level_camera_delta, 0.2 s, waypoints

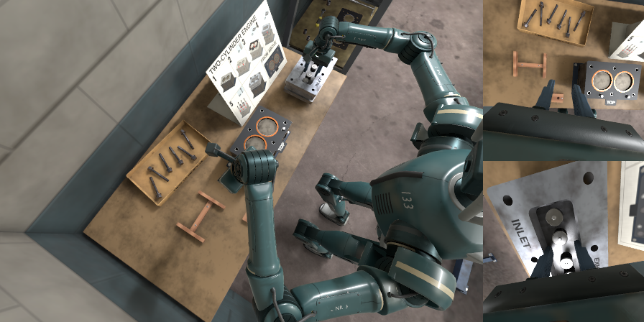R 298 827 687, -1 100 -3, -85 1 53, 41. L -29 614 175, -26 94 22, 64 0 76, 34. Base. Camera 898, -1 95 32, 100 1 0

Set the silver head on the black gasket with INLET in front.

R497454496501500501523 L501499497500500499500 B500500500
